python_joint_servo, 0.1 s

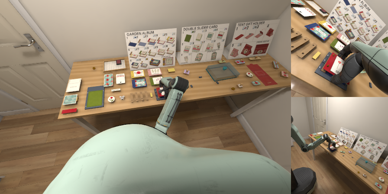R joints 46 15 114 22 -97 -28, 508 -313 44, 2 0 -100, 99 -16 2, 79, tips 19 7 149, 31 106 150, 8 105 150, -13 51 70. Torso joints 553. Base. Head -19 58. Camera 96 -23 720, 51 -18 -84, -33 -94 0
arm.servo_j([0.805, 0.266, 1.988, 0.384, -1.686, -0.493])
arm.gripper.move(0.079)
arm.move_thumb(0.019, 0.007, 0.149)
arm.move_index(0.031, 0.106, 0.150)
arm.move_middle(0.008, 0.105, 0.150)
arm.move_ring(-0.013, 0.051, 0.070)
torso.move(0.553)
base.move(0.000, 0.000, 0.000)
head.move(-0.335, 1.005)

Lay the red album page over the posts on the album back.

arm.servo_j([0.800, 0.266, 1.988, 0.381, -1.684, -0.490])
arm.gripper.move(0.064)
arm.move_thumb(0.019, 0.012, 0.149)
arm.move_index(0.030, 0.104, 0.150)
arm.move_middle(0.008, 0.102, 0.149)
